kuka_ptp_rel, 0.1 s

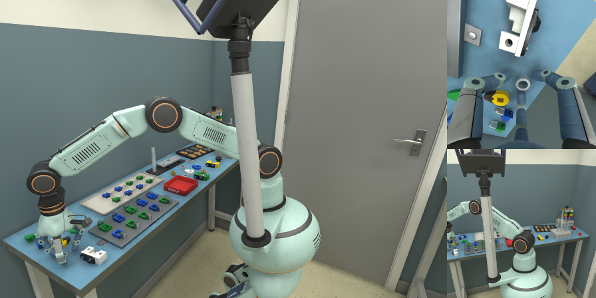R joints -50 50 66 -8 59 -30, 388 490 19, 0 0 -100, 10 99 0, 42, tips 0 -29 147, 25 14 147, -25 14 147. Torso joints 244. Base. Camera -297 813 597, 42 -83 -36, -89 -46 3

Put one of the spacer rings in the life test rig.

PTP_REL {A1 0.02, A2 0.12, A3 0.03, A4 -0.01, A5 -0.16, A6 0.01}
GRIP(42.1)
